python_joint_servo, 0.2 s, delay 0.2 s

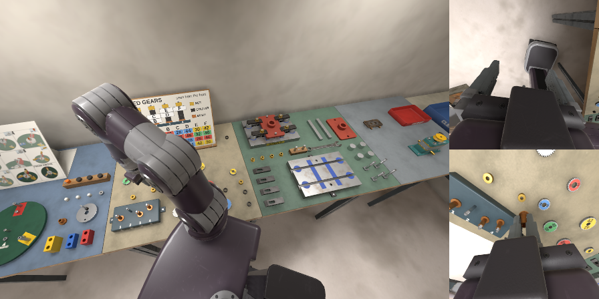R joints 17 21 38 101 -2 20 -7, 382 -290 118, 0 -1 -100, -15 -99 1, 12. L joints 18 16 6 126 0 32 -18, 357 283 237, 0 0 -100, 0 -100 0, 94. Torso joints 820. Base. Head -72 54. Camera -36 -70 826, 18 -55 -81, -95 -30 0
right.servo_j([0.297, 0.367, 0.660, 1.769, -0.033, 0.342, -0.116])
right.gripper.move(0.012)
left.servo_j([0.310, 0.284, 0.098, 2.194, -0.002, 0.567, -0.308])
left.gripper.move(0.094)
torso.move(0.820)
base.move(0.000, 0.000, 0.000)
head.move(-1.263, 0.950)

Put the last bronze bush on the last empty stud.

right.servo_j([0.001, 0.412, 0.627, 1.704, -0.002, 0.394, 0.151])
right.gripper.move(0.000)
left.servo_j([0.311, 0.284, 0.098, 2.194, 0.001, 0.567, -0.311])
